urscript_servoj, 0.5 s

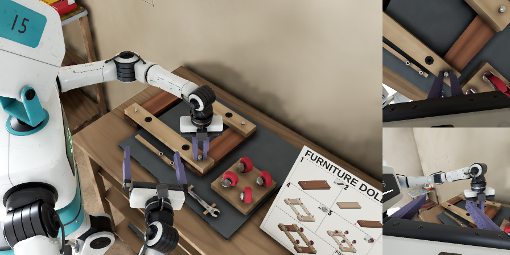R joints 11 57 -8 133 -55 47 -33, 353 -68 255, 15 99 -7, 94 -16 -29, 128. L joints 85 11 -81 70 -97 96 134, 530 35 70, 0 0 -100, 97 -25 0, 19. Torso joints 297. Base. Camera 247 -741 1076, 21 65 -73, 95 -30 1
servoj([0.1879, 0.9872, -0.1413, 2.3180, -0.9642, 0.8166, -0.5742]) # right
rq_move(0) # right
servoj([1.4867, 0.1907, -1.4089, 1.2269, -1.6966, 1.6779, 2.3362]) # left
rq_move(217) # left
set_torso([0.297])
set_base([0.000, 0.000, 0.0000])

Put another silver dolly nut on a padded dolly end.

servoj([1.4870, 0.1908, -1.4093, 1.2279, -1.6964, 1.6782, 2.3365]) # left
rq_move(238) # left
set_base([0.000, 0.000, -0.0003])
